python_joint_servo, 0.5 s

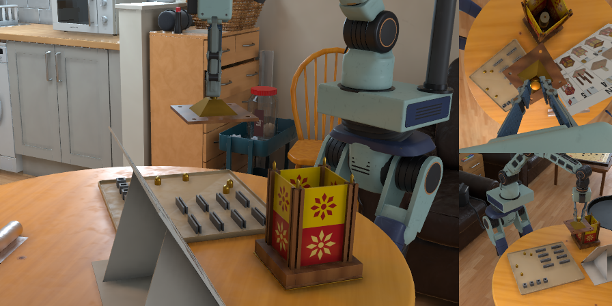R joints 0 36 13 69 -8 75 -125, 612 77 331, 1 -1 -100, 67 74 0, 24. Torso joints 382. Base. Camera 1332 952 535, -63 -72 -29, -76 65 2
arm.servo_j([-0.001, 0.634, 0.227, 1.209, -0.147, 1.309, -2.189])
arm.gripper.move(0.024)
torso.move(0.382)
base.move(0.000, 0.000, 0.000)

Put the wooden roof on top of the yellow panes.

arm.servo_j([-0.201, 0.583, 0.225, 1.295, -0.134, 1.278, -1.984])
arm.gripper.move(0.000)
